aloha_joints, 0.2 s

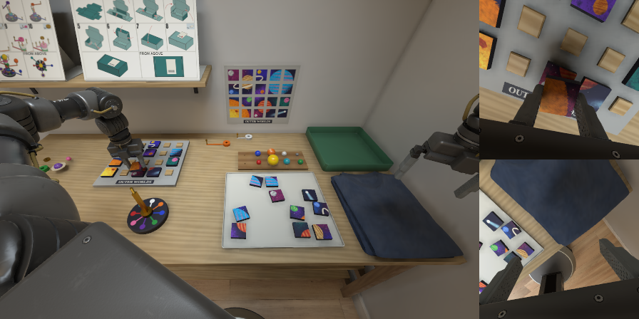R joints 125 20 -125 83 -72 35 149, 589 -232 271, 0 0 -100, 0 -100 0, 110. L joints 114 79 -131 77 -74 8 -52, 386 686 70, 0 -1 -100, 64 -77 0, 44. Torso joints 707. Base. Head 29 43. Camera 123 40 608, 64 35 -68, 48 -88 0
[1.993, 1.380, -2.281, 1.348, -1.300, 0.146, -0.915, 0.40, 2.175, 0.345, -2.189, 1.455, -1.254, 0.605, 2.600, 1.00, 0.707, 0.000, 0.000, 0.000, 0.498, 0.751]

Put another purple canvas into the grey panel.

[1.951, 1.390, -2.309, 1.173, -1.256, 0.204, -1.198, 0.38, 2.175, 0.344, -2.190, 1.454, -1.254, 0.605, 2.600, 1.00, 0.707, 0.000, 0.000, 0.000, 0.498, 0.751]
